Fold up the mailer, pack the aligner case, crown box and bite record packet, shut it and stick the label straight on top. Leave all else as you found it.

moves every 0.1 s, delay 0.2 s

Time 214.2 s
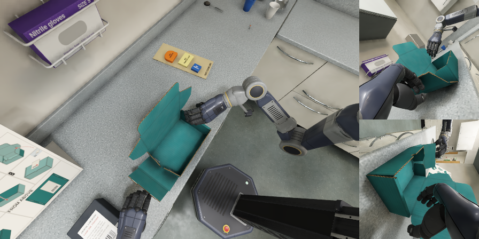C566 R524646322439568540446500416056t515511624i521582626m504582626r488580621l472581609e624646293 L482653243516574566483568428006t515464624i521443625m504443625r488442621l473440610e540638179

R499501500500501500500t500504500i500495500m500495500r500495500l500495500
R499501500t500504500i500495500m500495500r500496500
R499502500500501500500t500506500i500494500m500494500r500495500l500495500
R498501501t500504500i500494500m500494500r500496500l500496500
R498502500500501501500t500504500i500494500m500494500r500495500l500496500
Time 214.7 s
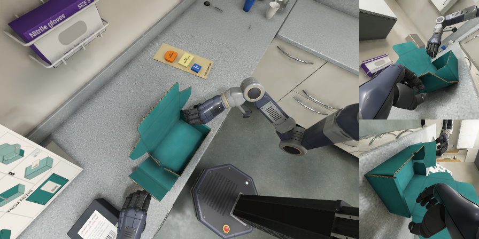C566 R522647322439568541444500417043t515517625i521575626m504575626r488574621l472575609e624646293 L482653243516574566483568428006t515464624i521443625m504443625r488442621l473440610e540638179

R499507500t500504500i500495500l500497500
R500514500500501500500t500505500
R500522500t500502500i500499500
R501529500t500505499i500496499m500497499r500498500l500498500
R502527500t500502500i500498500m500498500r500499500
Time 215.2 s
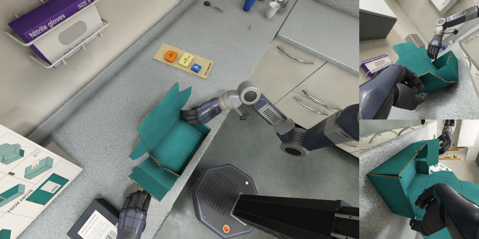C566 R521655322440568541443500418031t515523625i521568626m504569626r488569621l472571609e626646291 L482653243516574566483568428006t515464624i521443625m504443625r488442621l473440610e540638179

R502520500t500503500i500498500m500499500r500494500l500494500
R502512501t500506499i500497500m500499500r500494500l500494500
Rt500505500i500495500m500495500r500495500
R501500501i500495500r500495500l501494500
R502500501t500502501i500495500m500495500r500495500l501494500
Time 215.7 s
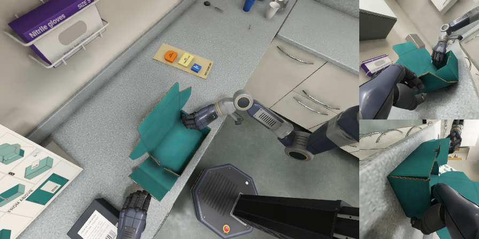C566 R521663323440568541443500418021t515529624i521564625m504566625r488562621l472564609e628646288 L482653243516574566483568428006t515464624i521443625m504443625r488442621l473440610e540638179

Rt500503500i500495500m500495500r500495500
Rt500504500i500495500m500495500r500498500l500495500
Rt500505500i500495500m500495500r500501500l500495500
R501500500t500505500i500494500m500495500l500495500
Rt499503500i500499500m500495500
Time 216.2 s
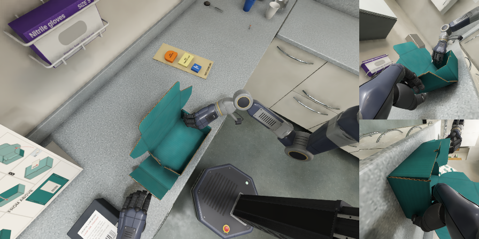C566 R522663323440568541443500418009t516533624i521557626m504558625r488558622l472556609e628646288 L482653243516574566483568429006t515464624i521443625m504443625r488442621l473440610e540638179

Rt500503499i500497499m500499499l500497500
Rt501509497i499495498m500499499r500499500
Rt501515495i499492497m500498498
Rt502516495i499491497m500496498r500498499
Rl501498499
Ri500491497m500496498
hold
R501502500t501515495 L503498502
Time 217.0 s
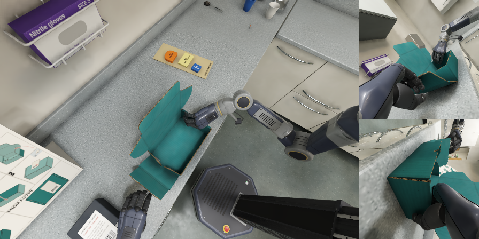C566 R522663323440568542443500418005t515535624i521555626m504556625r488557621l472552609e628646288 L482653243516574566483568428006t515464624i521443625m504443625r488442621l473440610e540638179

R501505500 L504496505
R501511500 L507491512501503500500
R501518500 L511486521501506500500
R501522500 L513485528502511500500e486495503
R501523501t506516495m500498499l505498499 L515487531502515499500e478491504
R501521500t505516495m500497499l503498499 L516490531501516499500
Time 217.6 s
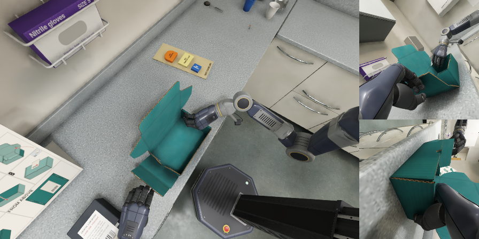C566 R522666323439567542443500418005t511535624i521554626m504555625r488557621l470553610e629646287 L485649250520573566478569431006t515464624i521443625m504443625r488442621l473440610e537637180

R501523500 L517494531501515499500
R501523501 L518497531501512500500
R501522501 L518500530500510500500t500502500i500498500m500497500r500498500l500498500
R501515501 L512506519500506500500t500503500i500496500r500497500
R500506501 L503512506t500502500m500498500r500498500
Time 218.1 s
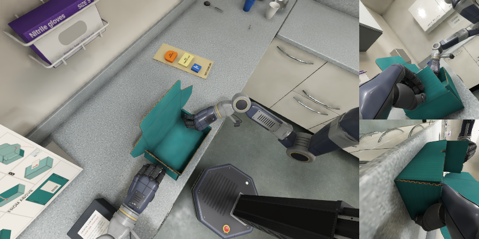C566 R522667323441569542442499419005t509535624i521554626m504555625r488557621l471553609e628646288 L495645265538571560461570441006t515464624i521443625m504443625r488442621l473439610e527633187

R500504501 L500516500t500502500i500495500m500498500r500498500l500498500
L501517499
L503515501
L504513503t500501500i501498501
Rl501499500 L504510504i501501500e499499499
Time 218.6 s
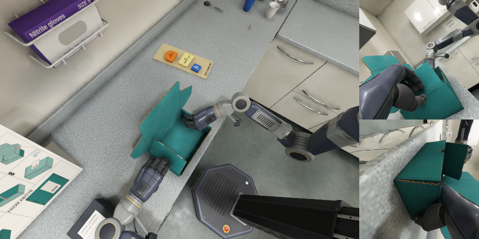C566 R522667323441569542443500418005t510534624i522554626m504555625r488557621l472553609e629646288 L497652268540570559460571442014t515467624i521436625m504439625r488439621l473436610e528634188

R501505501 Le499499499
Li500502500m500502501
Li499502500m500503501
hold
Lm500504500
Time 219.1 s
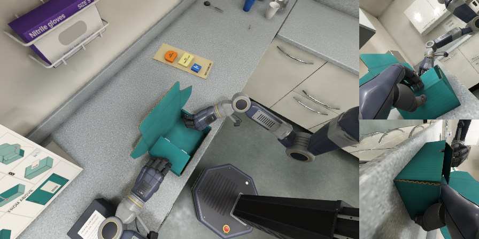C566 R522667323441569542442500418005t510534624i522554626m504555625r488557621l472554610e629646288 L497654268540570559460571443015t515467624i522437626m504437625r488438621l473436610e528634188

hold
L502504502m500504500
Rt505516495l500497499
L502504502m500505500
Lm500505499
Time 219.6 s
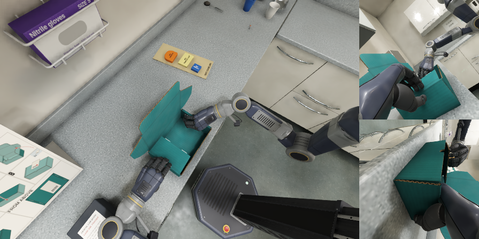C566 R522667323441569542442500418005t510534624i522554626m504555625r488557621l472554610e629646288 L497654268540570559459571443014t515467624i521439625m504437626r488438621l473436610e528634188

hold
hold
hold
Lm500505498
Lt500502500i500499500m500504498r500498500l499499500
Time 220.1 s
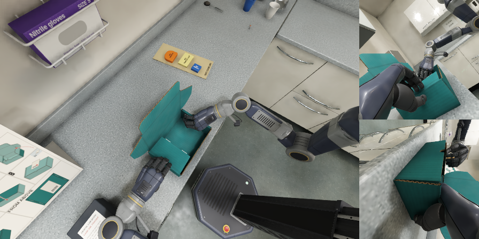C566 R522667323441569542443500418005t510534624i522554626m504555625r488557621l471553610e629646288 L497654269540570559459571443014t515467624i521439625m504438626r488438621l473436610e528634188

L503503503495500503500t500503500i500497500m500502498r500497500l499497500
L505503506490500506500t500502500i500499500r500498500l500499500
L505503508487500509500t500504500i500496500m500498500r500496500l500496499
L506503508486500510500t500502500i500498500m500498501r500499500l500498499
L505503507485500510500t500503500i500496500m500495501r500497500l500496500
